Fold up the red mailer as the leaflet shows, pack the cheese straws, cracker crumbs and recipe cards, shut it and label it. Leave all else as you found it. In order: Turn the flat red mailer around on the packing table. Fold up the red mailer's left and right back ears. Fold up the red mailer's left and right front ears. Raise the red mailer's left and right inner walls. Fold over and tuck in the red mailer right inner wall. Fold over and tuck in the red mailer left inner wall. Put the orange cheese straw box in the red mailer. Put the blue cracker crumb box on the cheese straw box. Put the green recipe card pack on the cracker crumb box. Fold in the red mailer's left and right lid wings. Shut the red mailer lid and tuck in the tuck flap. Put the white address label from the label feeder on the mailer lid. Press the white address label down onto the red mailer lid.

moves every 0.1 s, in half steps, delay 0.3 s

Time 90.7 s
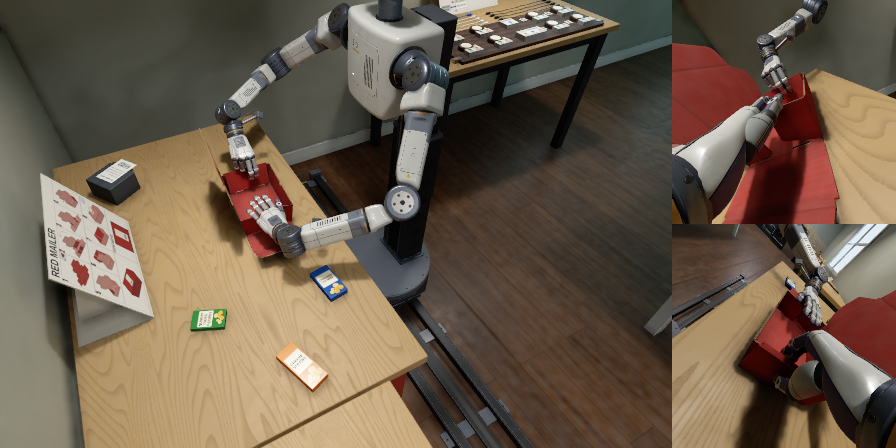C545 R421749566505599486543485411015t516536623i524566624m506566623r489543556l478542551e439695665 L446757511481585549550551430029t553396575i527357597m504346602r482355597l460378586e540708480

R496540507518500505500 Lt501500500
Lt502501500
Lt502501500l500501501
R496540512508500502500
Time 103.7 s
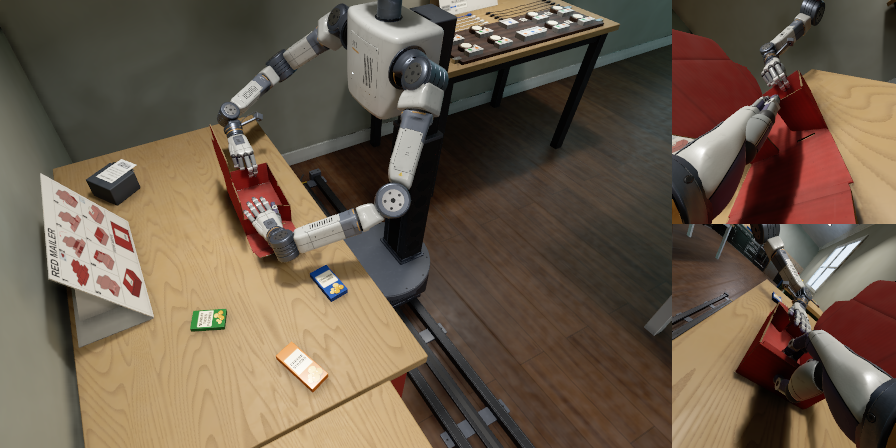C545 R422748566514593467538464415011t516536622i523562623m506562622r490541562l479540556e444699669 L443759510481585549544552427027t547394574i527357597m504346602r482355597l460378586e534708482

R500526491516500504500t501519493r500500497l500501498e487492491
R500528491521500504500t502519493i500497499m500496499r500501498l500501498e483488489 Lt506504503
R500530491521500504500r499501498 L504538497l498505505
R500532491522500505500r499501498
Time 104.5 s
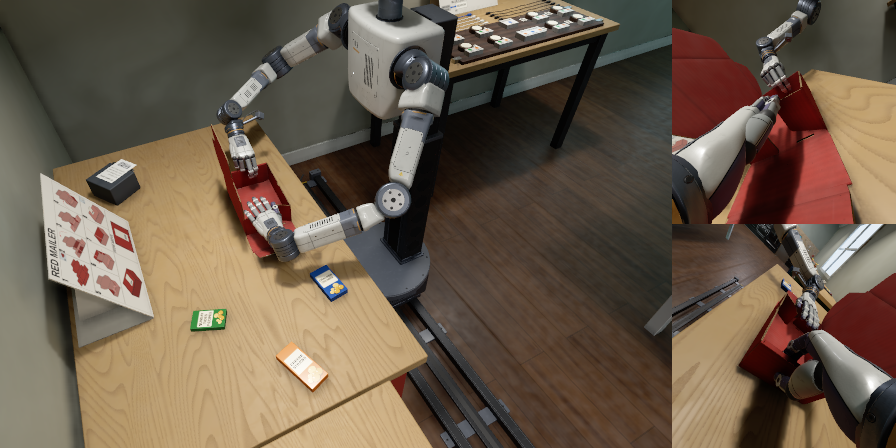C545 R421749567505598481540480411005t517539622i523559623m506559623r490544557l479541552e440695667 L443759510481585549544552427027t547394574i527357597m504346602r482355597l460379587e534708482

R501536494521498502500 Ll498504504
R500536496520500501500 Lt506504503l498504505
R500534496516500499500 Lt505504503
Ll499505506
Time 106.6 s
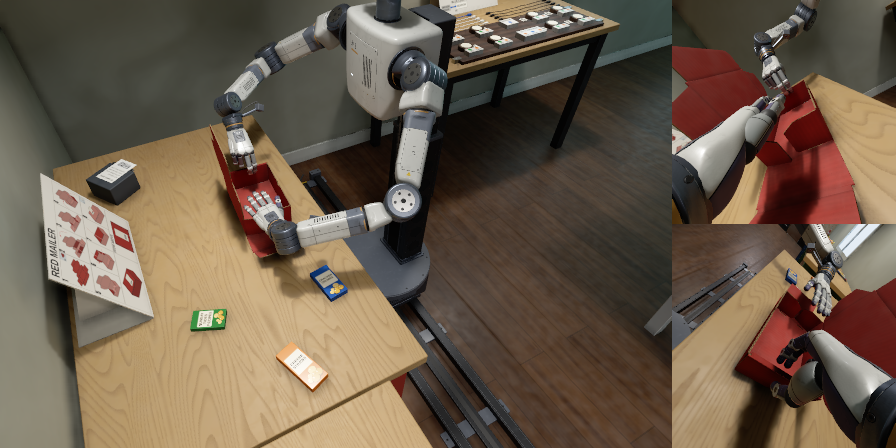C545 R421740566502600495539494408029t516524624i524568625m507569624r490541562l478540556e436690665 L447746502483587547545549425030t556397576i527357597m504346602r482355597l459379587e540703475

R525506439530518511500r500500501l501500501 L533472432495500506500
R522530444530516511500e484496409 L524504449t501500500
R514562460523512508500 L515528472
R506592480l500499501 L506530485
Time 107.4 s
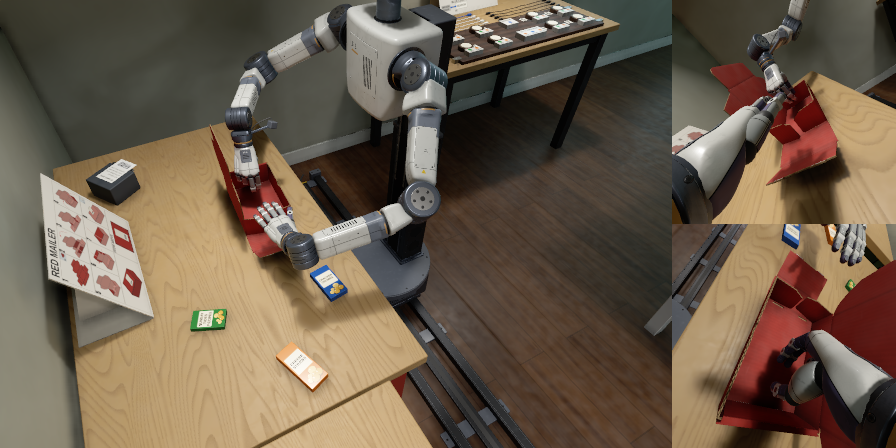C545 R427746549495596526520526406031t515524625i524570625m507570625r490540566l479539559e429688641 L457740481478588542543547423030t557397574i527357597m504346602r482355597l460377585e549696468

R498520499 Lt500500499
R498522504i500504501 Lt501500500
hold
R496520507i501507502m500504502
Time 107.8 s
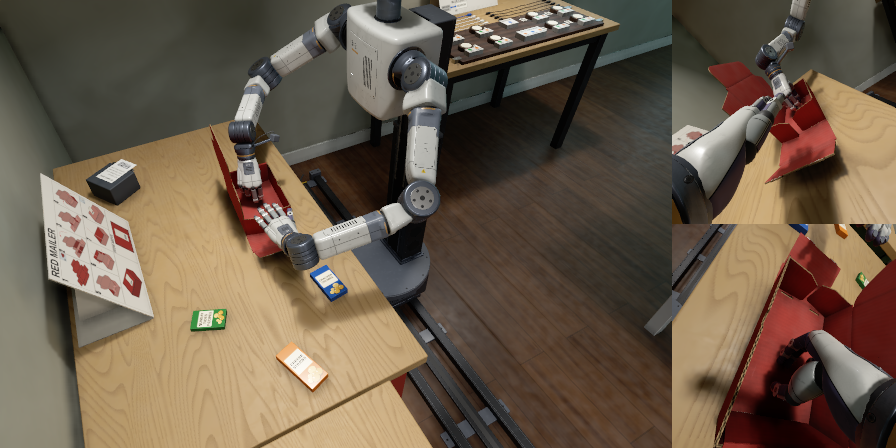C545 R428756549494597524520525405028t515524625i523566624m506568625r490540566l478539560e432693640 L457740481478588541543547423030t556396574i527357597m504346602r482355597l460377585e549696468

Ri501509503m500505502
Ri501510503 Lt498499500
Ri501511503m500506503
Ri502513503m500507503
Ri502514503 Lt500501500
Ri502514503m500508503 L495502497t501501500
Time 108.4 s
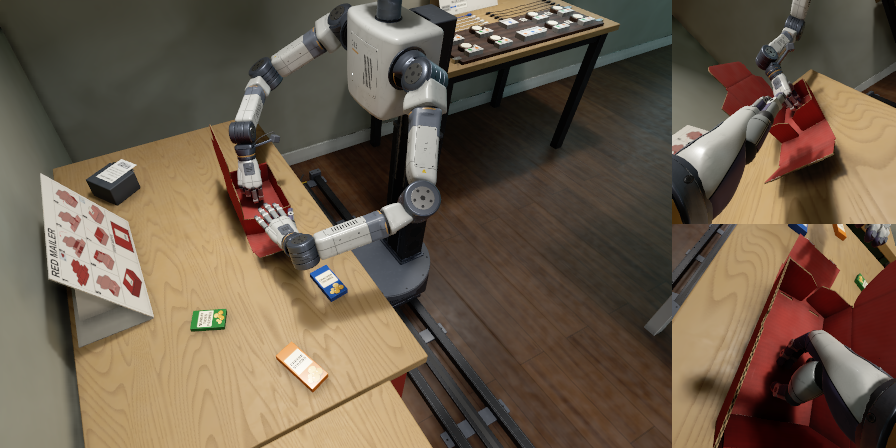C545 R428756548494597523520524405026t515524625i523564624m506567624r490540566l478539560e433694640 L457740481478589541543547423029t556396574i527357597m504346602r482355597l460377585e549696468

Ri502515503 Lt501500500
Ri502516503
Ri502517502m500508502
Ri502518502m500509502 Lt499500500
Ri502519502
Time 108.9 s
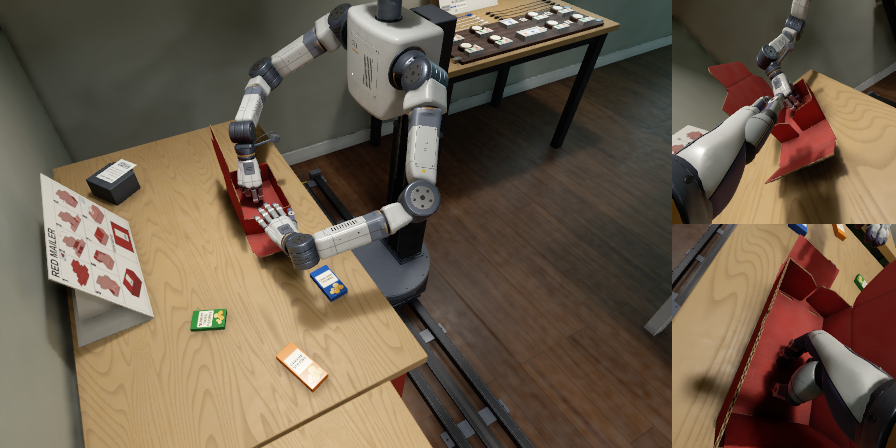C545 R428756549494597523520524405027t515524625i523565625m506568625r490540566l478539560e433694640 L457740481478589541543547423030t556397574i527357597m504346602r482355597l460377585e549696468

L497506496498498499500
Ri503519502m500508503 L497516496494496495500
Ri503520502m500508503 L496528498487494491500
Ri503521502 L496540500480490487500e510490494
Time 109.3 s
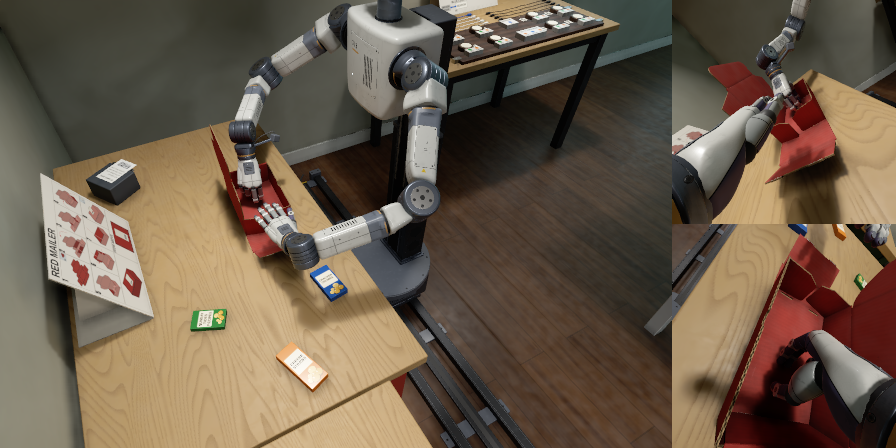C545 R428756549494597523520524405029t515524625i523566625m506569625r490540566l478539560e433694640 L457740481478589541543546423029t555396574i527357597m504346602r482355597l460377585e549696468

L496550503474488484500
Ri503522502m500509503 L494556508473488482500
Ri503522502 L488554519475488483500
Ri503523502 L482540531483492489500
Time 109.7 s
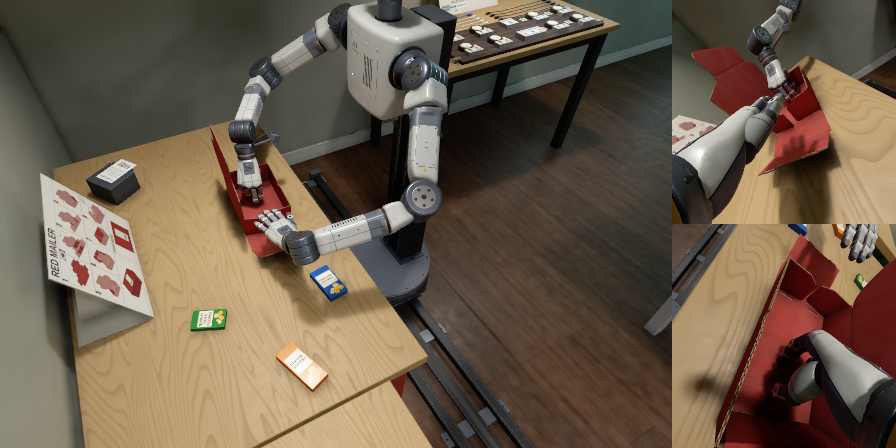C545 R428756549494597523520524405029t515524625i523567625m506570625r490540566l478539560e433694640 L457746481483594530550535421030t555396574i527357597m504346602r482355597l460377585e550695467

L478524538491496495500
Ri503524502 L481514533
hold
Ri503525501 L503498486
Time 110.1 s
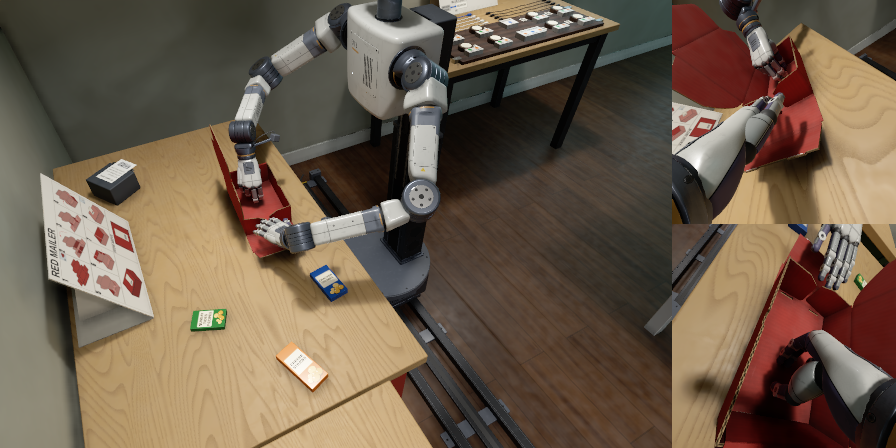C545 R428756549494597523520524405029t515524625i523567625m506570625r490540566l478539560e433694640 L455755485491598515558518421030t556396574i527357597m504346602r482355597l460377585e550695467

Rm500508503 L514488460504502502500
Ri503525501 L517470450512506506500
Ri503525501 L513458457521510511500
Ri503526501 L505454473526512516500
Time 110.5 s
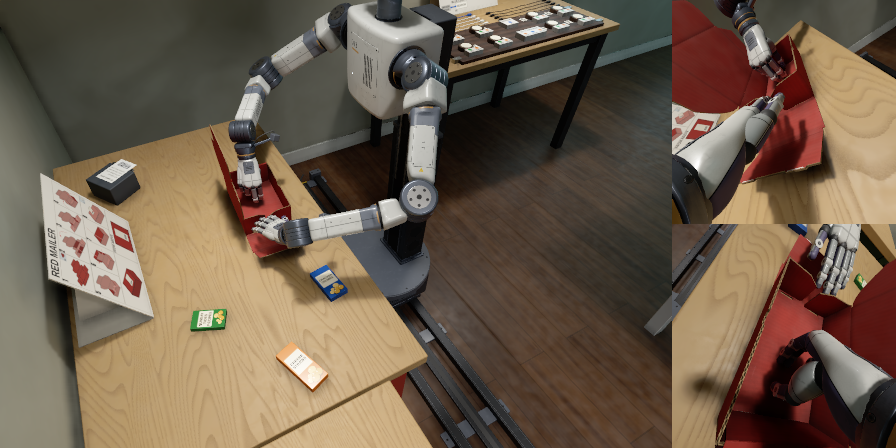C545 R428756549494597523520524405030t515524625i523568625m506571625r490540566l478539560e433693640 L455755487491599514558517420030t556396574i527357597m504346602r482355597l460377585e549696468

L499458488526512516500
Rm500507503 L496466495522510514500
Ri503527501 L495476497518508509500e491500500
L495484497512504506500e492498498
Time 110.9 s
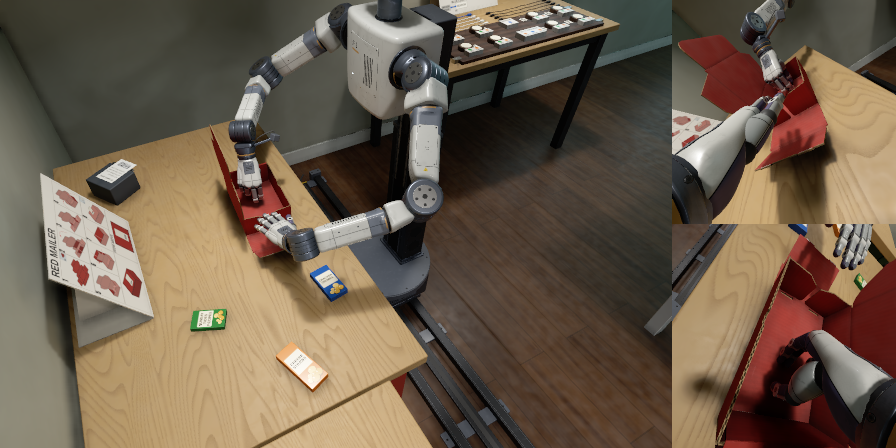C545 R428756549494597523520524405030t515524625i523568625m506571625r490540566l478539560e433693640 L458746480483594529550533420030t556396574i527357597m505346602r482355597l460377585e551695467

L495492497509504505500
L495498497
Ri503524500m500505502
Ri503521500
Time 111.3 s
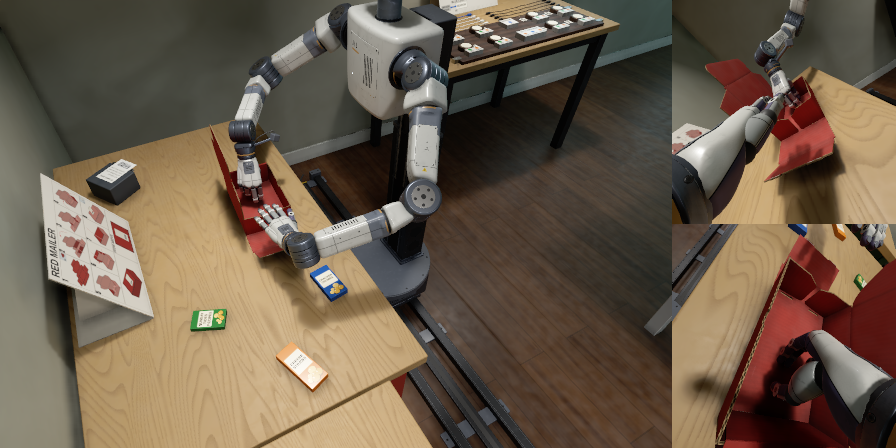C545 R428756549494597523520524405032t515524625i524570626m506571626r490540566l478539560e433694640 L457740481478589540544545422030t556396574i527357597m504346602r482355597l460377585e549695467

Ri503519500m500503501
Ri503518500m500502500
Ri502517500m500501500
Ri502516500
Ri502515501m501500500 L497504496
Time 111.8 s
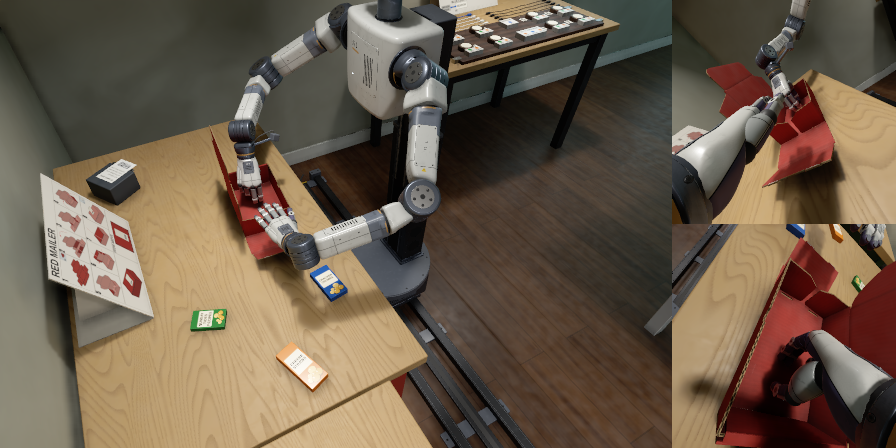C545 R428755548494597522520522405035t515524625i524575626m506573627r490540566l478539560e433693640 L457740481478589541543547423030t556396574i527357597m504346602r482355597l460377585e549695467

Ri502514501
Ri502513501m500499500
Ri502512501m500499499
Ri502511501m499498499
hold
Ri501510502 Lt504502502i500502503m500501501
Ri501509502m500499500 Lt520521513i499510511m500508507r500511510l500502502
Lt520550532i498522520m501523517r502550523l502522515
Ri501509501 Lt496578545i498530522m502537520r506592503l512564513
Ri501509501 Lt452591539i498522515m502537515r507590464l517579482
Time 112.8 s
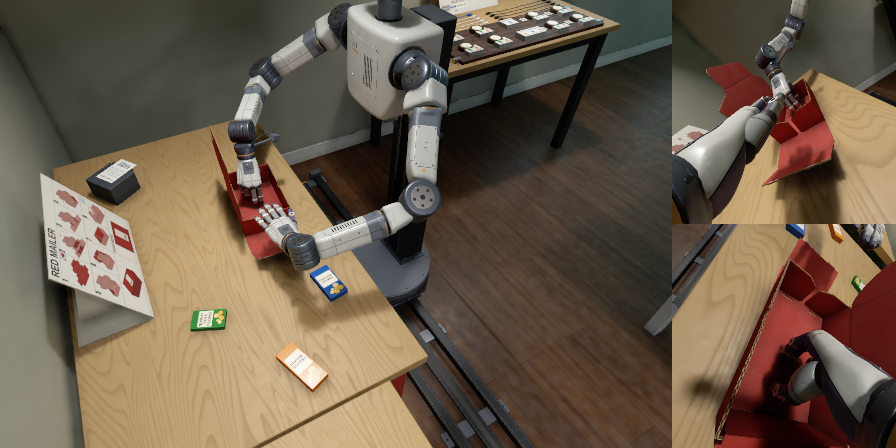C545 R428755548495597522520522405033t515524625i524573626m506571626r490540566l478539560e433694640 L457740481478589541543547423030t558398575i527358598m504347603r482355598l460377585e549695467

Ri501508501 Lt442571520i499517509m501525507r505553448l513557460
Lt457538504r502514463l509521465
Ri501507501 Lt481517497m500503500l505502486
Lt493506498r500500496l502500495
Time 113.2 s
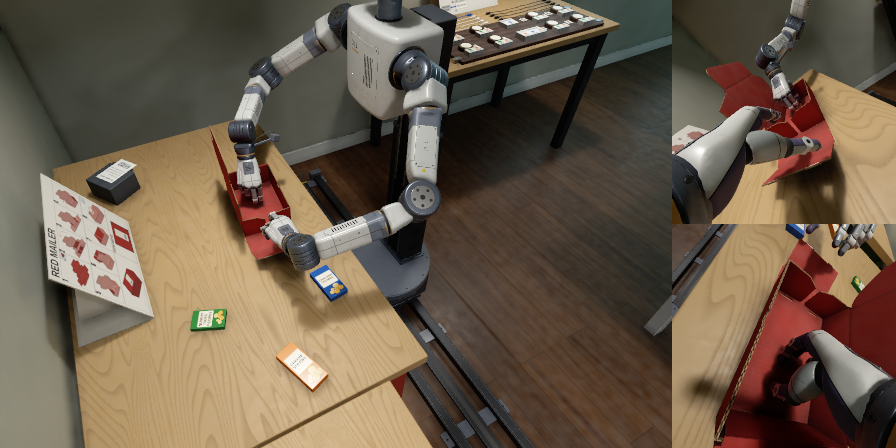C545 R428755548495597522520522405032t515524625i524572626m506570626r490540566l478539560e433694640 L457740481478589541543547423082t547485625i524388622m506388625r489456591l471454588e549695467

Ri501506501 L493514496l501500496
L488532494501502498500r500500499l500499497
Ri501505501 L486538497501504498500l500500499
L487532502
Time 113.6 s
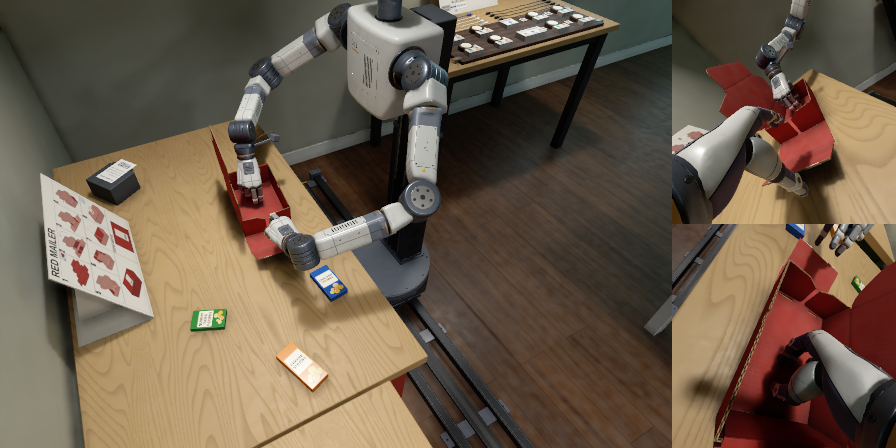C545 R428755548495597522520522405032t515524625i524572626m506570626r490540566l478539560e433694640 L457740480478588541543547423096t516512623i524394624m506394625r490460567l479461562e549695467

L490524506
Ri501505501 L493522510
Ri501504501 L491518513
L489514517
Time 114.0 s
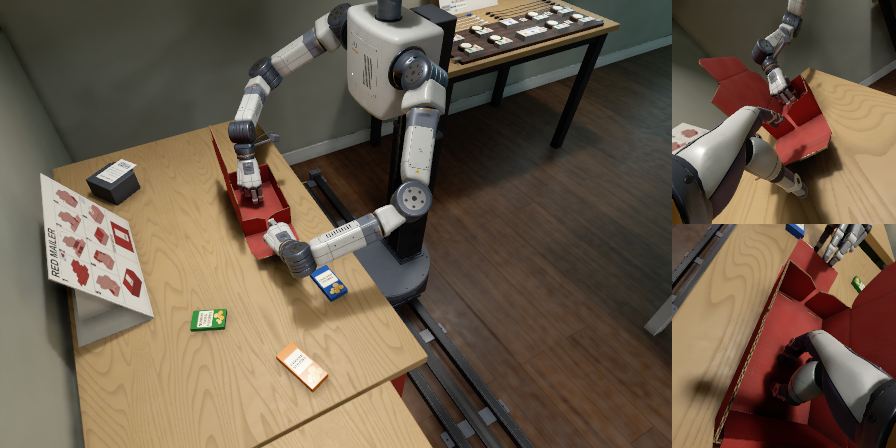C545 R428755548495597522520522405032t515524625i524572626m506570626r490540566l478539560e433694640 L455746480479588542542547422096t515512623i524394624m506394625r490460566l479461560e544697470

L485508524
Ri501503501 L484504530
L481502537
L481502542
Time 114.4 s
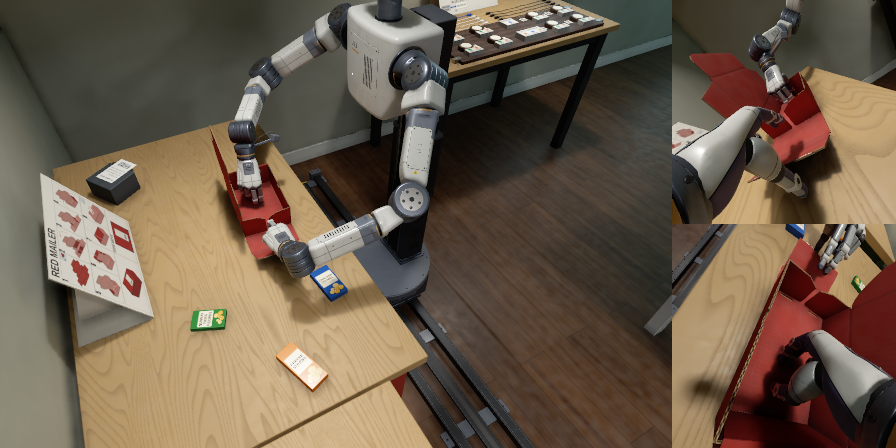C545 R428756548495597522520522405032t515524625i524572626m506570626r490540566l478539560e433694640 L454749483479588542542547422096t515512623i524394624m506394625r490460566l479461560e543699471

Ri501503501 L478502547e498506504
Ri501502501 L476500551
L478490543
L485480528
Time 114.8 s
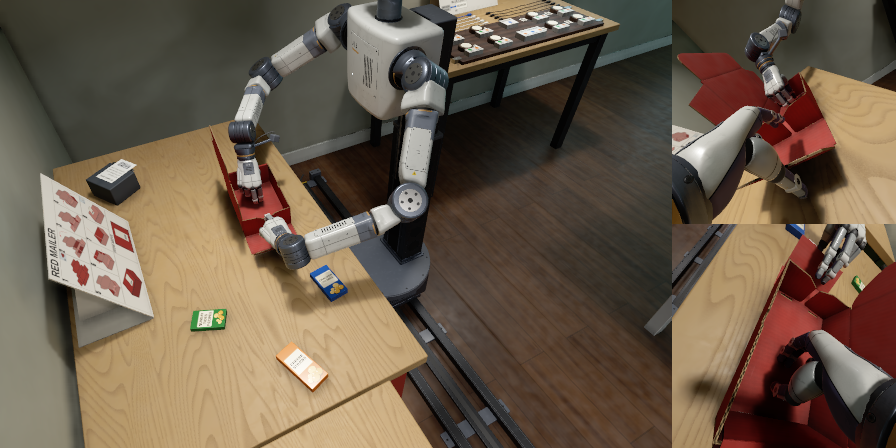C545 R428756547495597522520522405032t515524625i524571625m506570626r490540566l478539560e433694640 L451750491479589542542546422096t515513623i524394624m506394625r490460566l479461560e543701472

L490470515
Ri500502501 L492466512
L489464517t499499500
Ri500501501 L488460523
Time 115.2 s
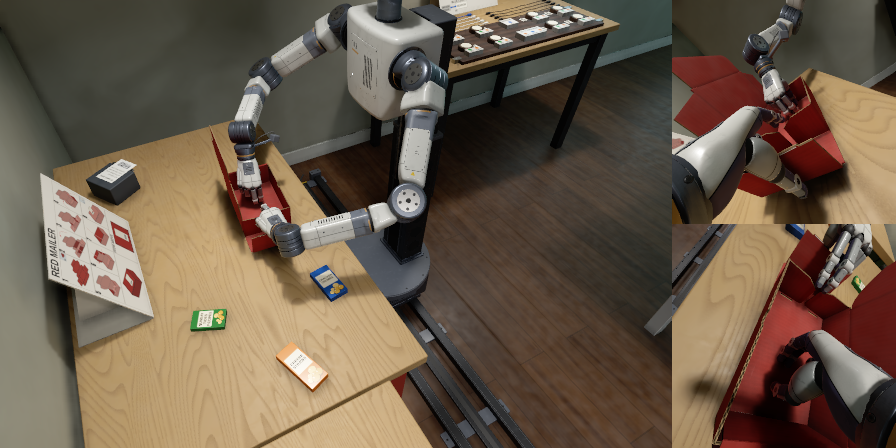C545 R428756547495597522520522405031t515524625i524571625m506570626r490540566l478539560e433694640 L448746498479589542542546422096t515513623i524394624m506394625r490460566l479461560e542701473

L483458532
L478456543
L474460550t500497501e486490497
L473466556
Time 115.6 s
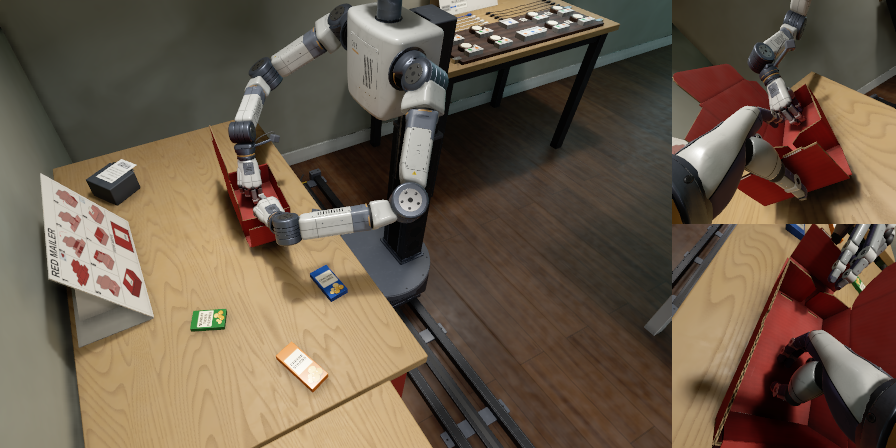C545 R428756547495597522520522405031t515524625i524571625m506570626r490540566l478539560e433694640 L446739502479589542542546422096t514514622i524394624m506394625r490460566l479461560e543700471

L473476556t501495501
L475488552502500501500
L479494541t501496501
L483500527t500499500
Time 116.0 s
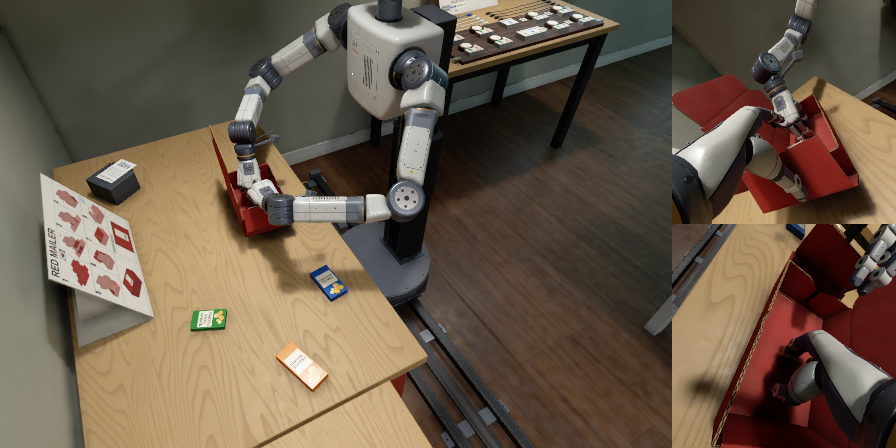C545 R428756548495597522520523405030t515524625i523569625m506570625r490540566l478539560e433694640 L442731512479589541542546422096t515515622i524394624m506394625r490460566l479461560e540698471

Ri501505502 L490504515t500503499
hold
Ri501506502
hold
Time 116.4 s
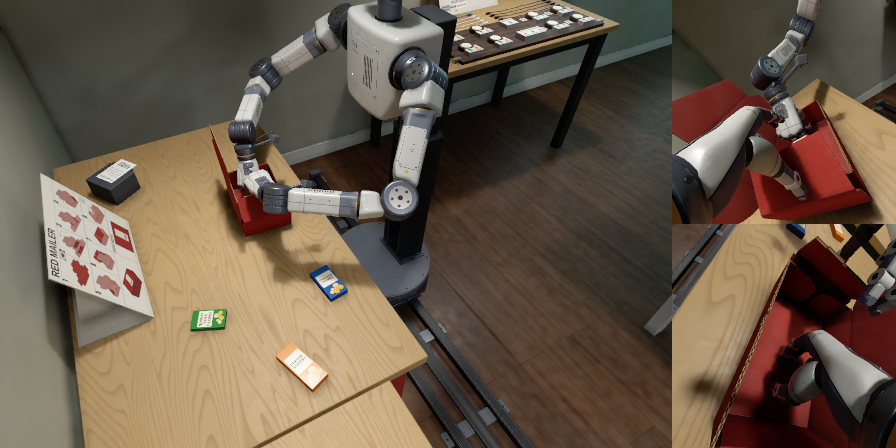C545 R428756548495597522520523405029t515524625i523568625m506569625r490540566l478539560e433694640 L439729519479589541542546422096t515514621i524394624m506394625r490460566l479461560e537699472

Ri502507502
Lt500488503i500510501m500508500
Ri502508501 L498504495t500482504i500516501m500512500
L500502491t500481504i500514500m500512500
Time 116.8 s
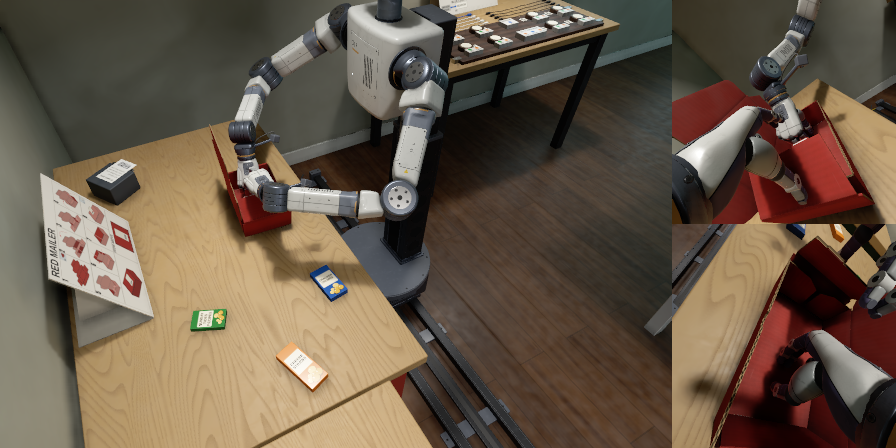C545 R428756548495597522520523405029t515524625i523568625m506570625r490540566l478539560e433694640 L439729520479589541542546422096t515517620i524394624m506394625r490460566l479461560e537699473

Ri501509501 L502500488i500512500m500512500
L505498482500502500500t500490502i500506500m500512500
Ri501509502 L511494470498504499500t500495499i500506500m500512500
L518488453498506499500t500497498i500505500m500505500
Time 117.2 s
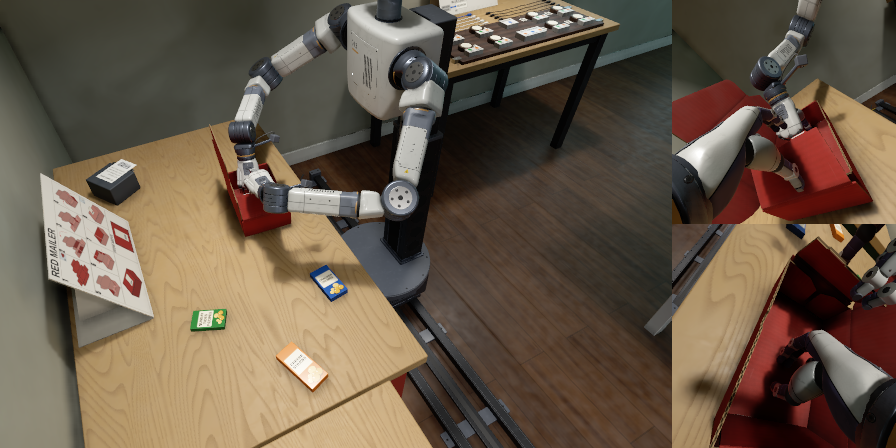C545 R428756548494597522520523405030t515524625i524568625m506570625r490540566l478539560e433694640 L439729519479589542542546422079t515502623i524410625m506406625r490460566l479461560e537699472

Ri501509502 L529480432496506498500t500492499i500505500m500504500e520472474
L538474414495508497500t500496500i500502500r500500499l500500499e523462469
Ri501510502 L542472402494510495500t500493500i500505500m500506499r500500498l500500498
L542478402492508494500t500492500i500505500r500500497
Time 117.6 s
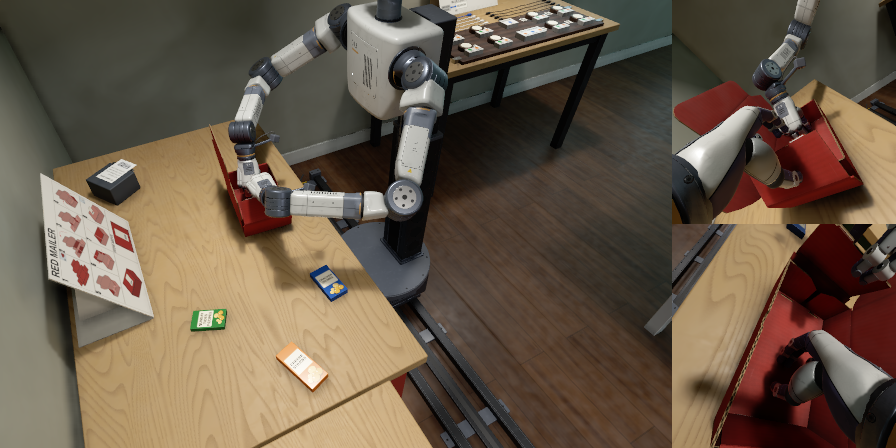C545 R428756548494597522520523405030t515524625i524569625m506570625r490540566l478539560e433694640 L443727512480589541539546420062t515495624i524418625m506418625r490460566l479461560e539697471

Ri502510502 L539492399491506495500t501491500i500505500m500505500l501499498
L536514404t500499500i500498500m500497501r500500502l501500501
Ri502511502m501501500 L528548424504502500500i500496500r500500502
L518578448512500504500r500500502
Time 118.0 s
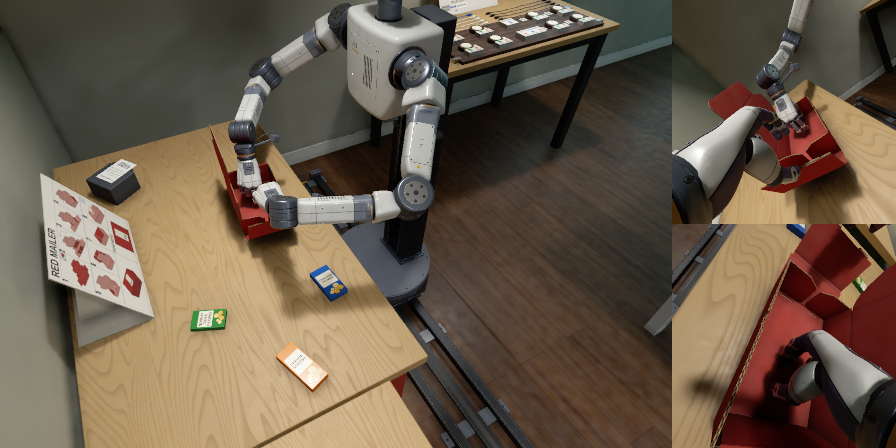C545 R428756548495597522520523405030t515524625i523569625m506570625r490540566l478539560e433694640 L452722492485591538536540416048t515486624i524423625m506423624r490460564l478461558e543690465

L506584480515500506500e485532519
L495572506515500506500e483530520
L482542535513500505500e485526519
Ri502512503 L472518558510500503500e491524518
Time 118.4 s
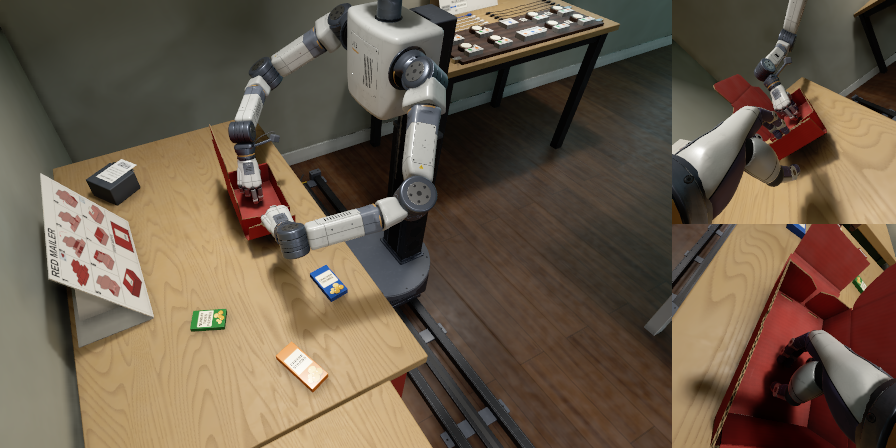C545 R428756548494597522520523405030t515524625i524569625m507570625r490540566l478539560e433694640 L458731479484590541535545417051t515486624i524420625m506420625r490460566l479461559e545690465

Rm499500501 L466500570509500505500e494520515
Rm499500500 L468496571510500503500
L469496569508500502500
Ri502513501 L468498567
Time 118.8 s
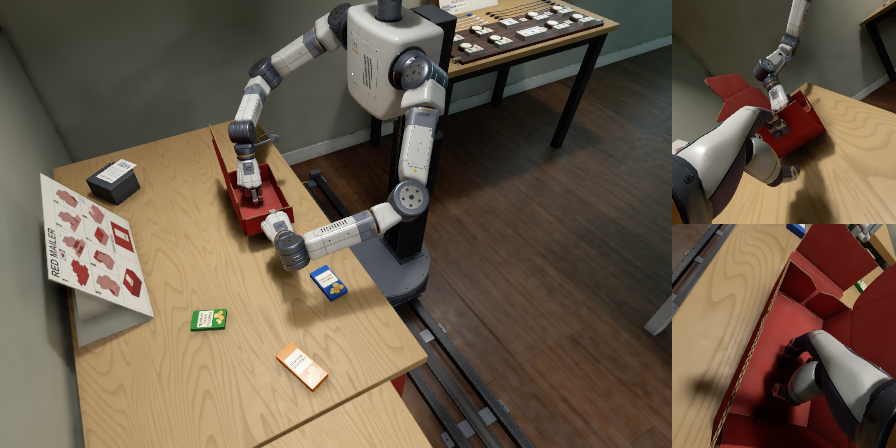C545 R428756548494597522520523405030t515524625i524569625m507570625r490540566l478539560e433694640 L454738487481585549533553422052t515487624i524420625m506420625r490460566l479461559e542696469

L469502565502500501500
L471508564
L474514554
Ri501513501 L479516545
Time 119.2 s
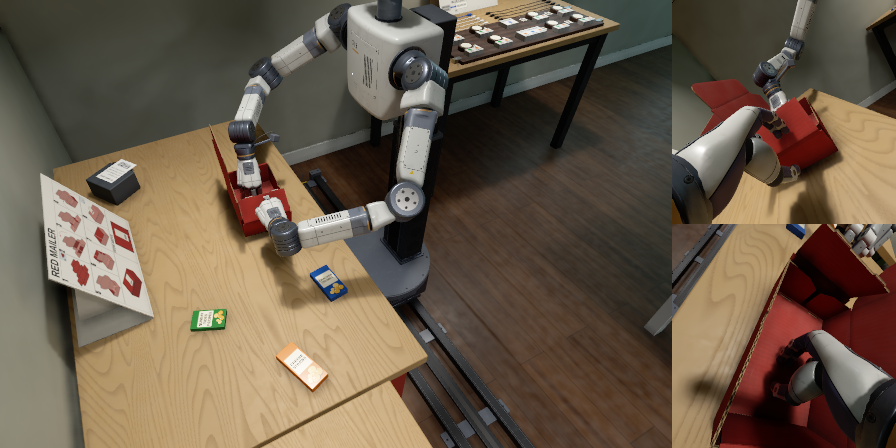C545 R428756548494597522520523405030t515524625i524569626m506570625r490540566l478539560e433694640 L448737501479582553532557424052t515487624i524420625m506420625r490460566l479461559e540700472

L484512526
hold
Ri502513502 Lm500498501
hold
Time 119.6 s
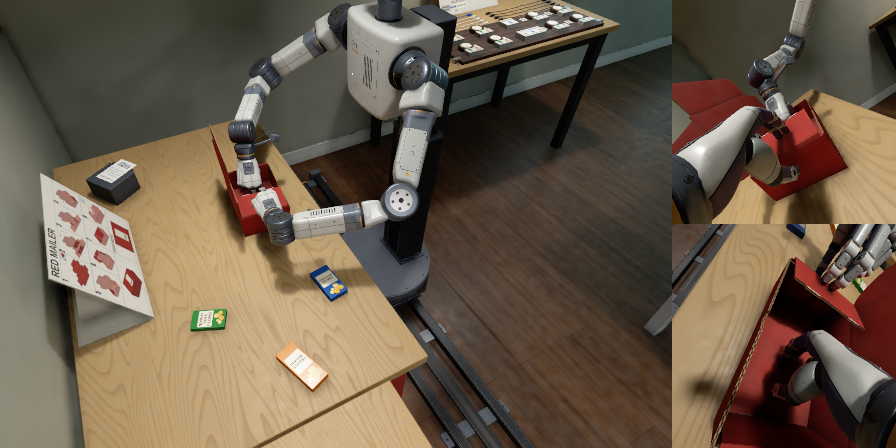C545 R428756548495597522520523405031t515524625i524569625m506570625r490540566l478539560e433694640 L444739512479582553532557424051t515487624i524420625m506421625r490460566l479461559e538703476

Lt500498500i500501500m500500501
L495508504495500497500t500495500i500505500m500505500
L492516512486500493500t500495500
Ri502513503 L491522513480500492500t500495500i500505500m500506500e491486491
L493524505480500492500t500496500i500505500m500502500
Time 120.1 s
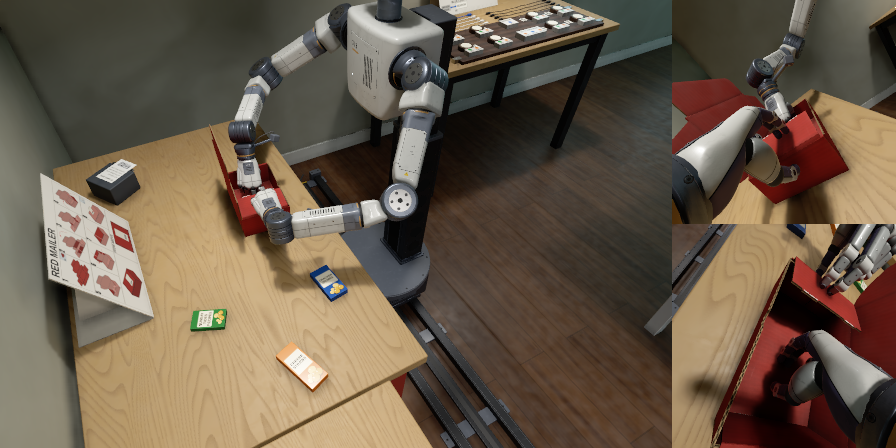C545 R428756548495597522520523405031t515524625i524570625m506570625r490540566l478539560e433694640 L444739512479582553532557424051t515486624i524420625m506420626r490460566l479461559e537704476

L496522498481500493500t500501500i500501500
L496522498484500492500t500494499i500502500m500503499r500500499l500500499
L497520496488500494500t500493499i500503500m500505499r500500498
L496520498489500494500m500504499l500500498
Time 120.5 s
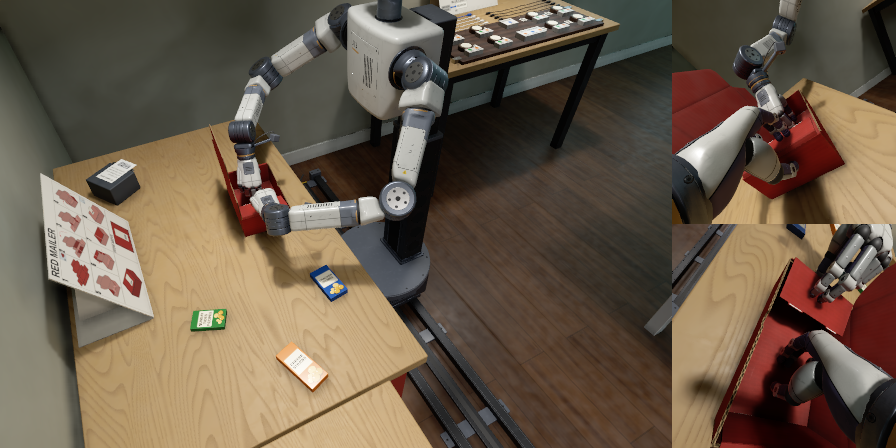C545 R428756548494597522520523405030t515524625i524569626m506570625r490540566l478539560e433694640 L443743513483589542534545418040t515481624i524426625m506425625r490460566l479461559e536701475

L496518498493500496500t500496500i500504500m500504500r500499498
Ri502514501 L496516498t500496500i499504500m500504500
L498514495i499504499l500499499
L501512489t500495499i500504499m500503500r500500499
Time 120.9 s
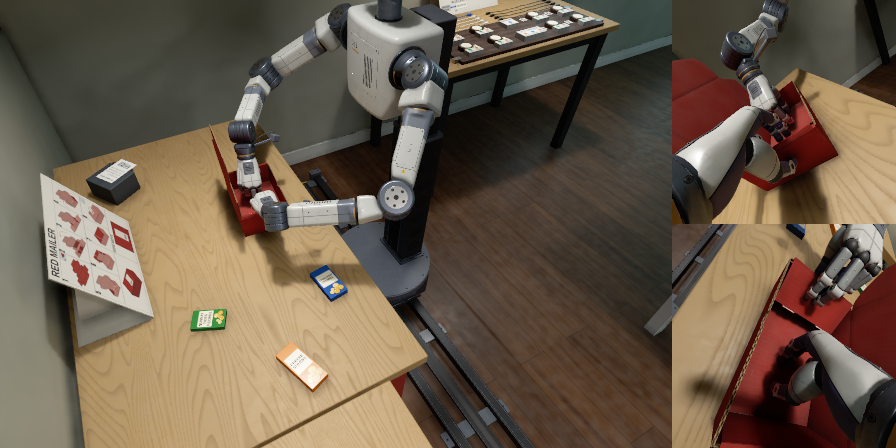C545 R428756548495597522520523405030t515524625i524569626m506570625r490540566l478539560e433694640 L443746513487593534536537414032t515475624i524428625m506428624r490460564l479461558e535700474

Ri502514502 L501512489m500503500l500499499
Li500503500r500500499l500500499
Lr500500498l500500498
Lr500500497
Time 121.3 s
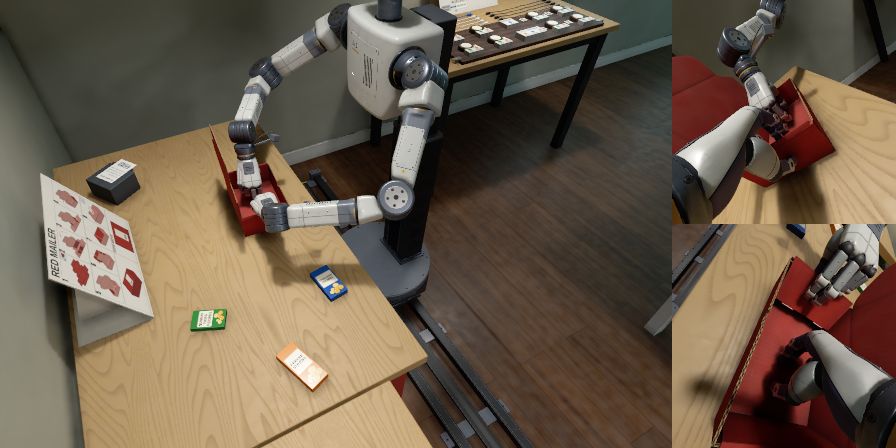C545 R428756548494597522520523405031t515524625i524570625m506570625r490540566l478539560e433694640 L444747512487593533536536414027t515472624i524431625m506431625r490459562l478460557e535700474

Lt500500501i500502500l501499498
Lt500502501i500501500m500501500
Lt500503501r500500501l501500500
Lt500499500m500502500r500501502l500501502
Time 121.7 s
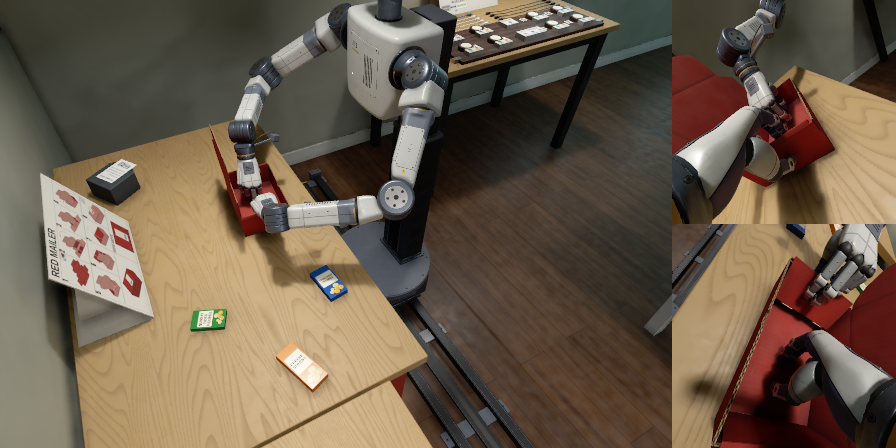C545 R428756548495597522520523405031t515524625i524570626m506570625r490540566l478539560e433694640 L444747512487593533536536414025t515471623i524431625m506431625r490458560l478460555e535700474

Lt501491497i499506498m500506498l500501501
Lt501489497r499500500
Lt501488497i499509498m500508498r500499499l500499499
Lt501489497m499508498
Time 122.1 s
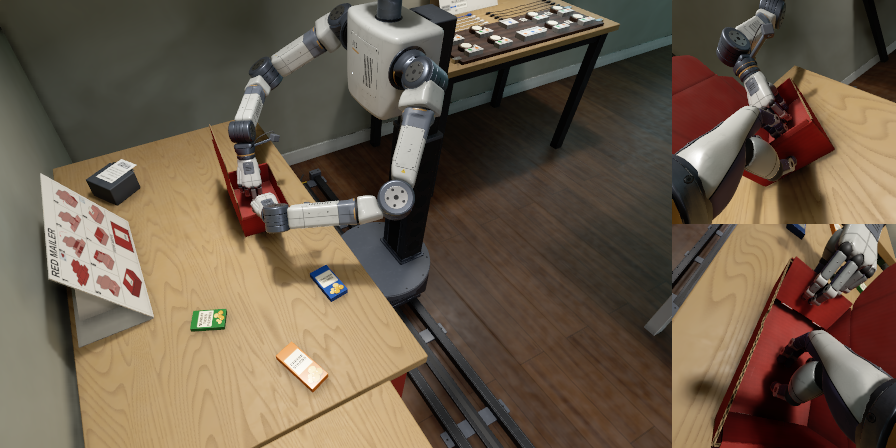C545 R428756548494597522520523405031t515524625i524570626m506570625r490540566l478539560e433694640 L444747512487593533536536414026t515472624i524431625m506431625r490459560l479460555e535700474

Lt501488497r500500499l500499499
R496502498500500500500 L496504498500500500500t501486496i499508498m499508497l501500499
Lt501484495i499508498m500508497r500500498
R497504496i502512501 Lt501483495i499509498m500509497l500500499
